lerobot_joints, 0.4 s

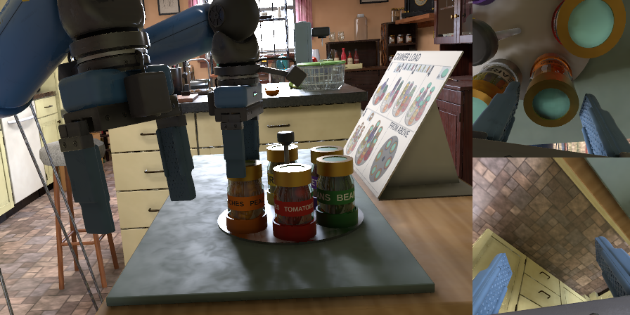R joints 35 4 115 0 -110 -1, 399 -437 159, 12 -8 -99, 56 83 0, 94. L joints -40 28 73 0 -101 -156, 482 -118 119, 0 0 -100, -27 -96 0, 68. Torso joints 815. Base. Camera 511 -881 290, -5 98 -20, 100 4 -7
{"right_j1.pos": 34.8, "right_j2.pos": 3.6, "right_j3.pos": 115.3, "right_j4.pos": 0.0, "right_j5.pos": -110.5, "right_j6.pos": -0.7, "right_grip.pos": 100, "left_j1.pos": -39.7, "left_j2.pos": 28.2, "left_j3.pos": 73.1, "left_j4.pos": 0.1, "left_j5.pos": -101.3, "left_j6.pos": -155.7, "left_grip.pos": 72, "t1.pos": 815.1, "forward.pos": 0.0, "left.pos": 0.0, "turn_left.pos": 0.0}

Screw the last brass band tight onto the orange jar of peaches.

{"right_j1.pos": 34.8, "right_j2.pos": 3.6, "right_j3.pos": 115.2, "right_j4.pos": 0.0, "right_j5.pos": -110.5, "right_j6.pos": -0.7, "right_grip.pos": 100, "left_j1.pos": -39.7, "left_j2.pos": 28.5, "left_j3.pos": 75.7, "left_j4.pos": 0.0, "left_j5.pos": -104.1, "left_j6.pos": -107.6, "left_grip.pos": 40, "t1.pos": 815.1, "forward.pos": 0.1, "left.pos": -0.1, "turn_left.pos": 0.0}
